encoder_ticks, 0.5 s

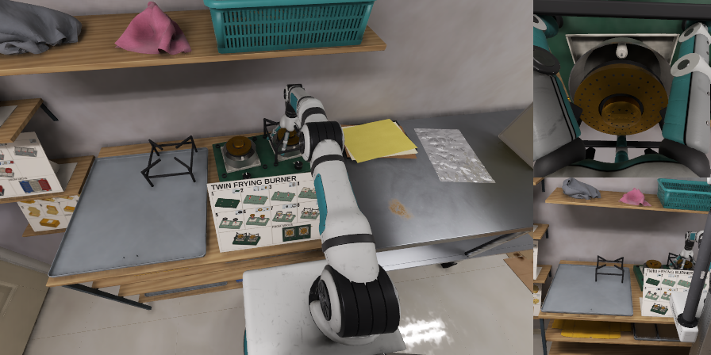R joints 4 75 37 0 67 -49, 808 -45 113, 2 0 -100, 70 71 1, 158, tips 0 -110 129, 108 -35 133, 60 80 143, -58 78 145, -99 -31 141. Torso joints 839. Base. Camera 19 176 896, 58 -8 -81, -14 -99 0
2088,2897,2471,2047,2808,1491,158,0,-110,129,108,-35,133,60,80,143,-58,78,145,-99,-31,141,839,0,0,2048

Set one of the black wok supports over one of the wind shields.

2088,2900,2475,2047,2801,1491,158,0,-141,96,123,-39,113,81,100,112,-71,108,112,-121,-44,112,839,0,0,2048
